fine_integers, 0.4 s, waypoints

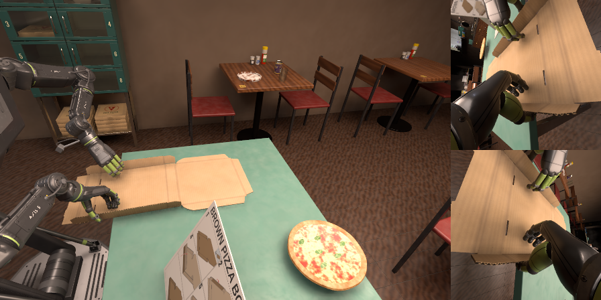R 344 -114 21, 28 -22 -93, 46 89 -7, 50, tips 13 13 124, 21 77 125, 4 78 125, -12 75 122, -28 77 109. L 340 121 21, 28 24 -93, -49 87 8, 52, tips 13 -12 124, 21 -78 125, 4 -79 125, -12 -76 122, -28 -78 109. Base. Camera 598 -790 742, 21 79 -58, 97 -22 4
34366,-11399,2111,6403,27288,-2187,4995,1324,1253,12428,2094,7655,12461,420,7842,12480,-1228,7498,12177,-2800,7741,10934,33989,12125,2147,-6837,27103,2333,5169,1329,-1194,12424,2103,-7823,12472,413,-7904,12521,-1228,-7554,12191,-2797,-7787,10928,0,0,0

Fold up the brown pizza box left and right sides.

37371,-10793,2947,6651,26025,-2748,4055,1466,1393,12484,2128,7883,12549,422,7929,12553,-1230,7482,12174,-2793,7727,10934,37050,11663,2813,-7076,25848,2938,4052,1514,-1492,12420,2103,-8023,12572,413,-8004,12521,-1230,-7537,12188,-2790,-7772,10928,12,-1,0
